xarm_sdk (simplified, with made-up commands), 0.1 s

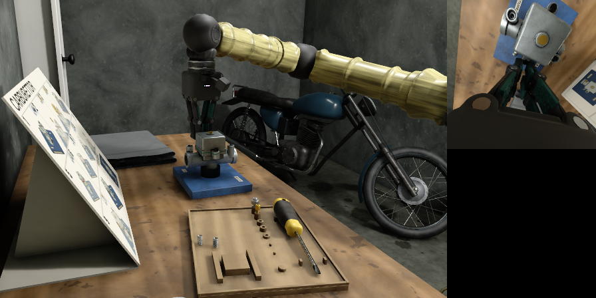R 726 -281 927, 1 0 -100, 91 42 1, 8. Camera 746 655 1164, -8 -96 -28, -100 8 1
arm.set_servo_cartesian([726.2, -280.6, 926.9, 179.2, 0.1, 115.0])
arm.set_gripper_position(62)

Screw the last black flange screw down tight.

arm.set_servo_cartesian([716.2, -283.1, 927.5, 179.4, 0.0, 90.1])
arm.set_gripper_position(1)
